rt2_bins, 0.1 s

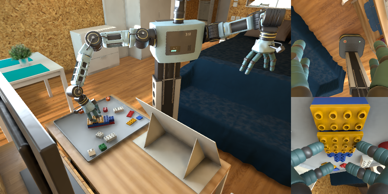R 228 -552 51, -3 44 -90, -100 -3 1, 47, tips 19 -30 114, 19 32 116, -19 17 109, -19 -17 109. L 508 214 393, 0 0 -100, 0 -100 0, 112, tips 19 66 131, 19 -66 131, -19 -66 131, -19 66 131. Base. Camera 1164 -471 733, -83 19 -52, 23 97 -2

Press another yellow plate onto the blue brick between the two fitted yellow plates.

0 128 128 127 128 129 128 183 128 130 127 128 126 126 128 126 126 128 130 126 128 128 128 128 128 128 0 128 128 128 128 128 128 128 128 128 128 128 128 128 128 128
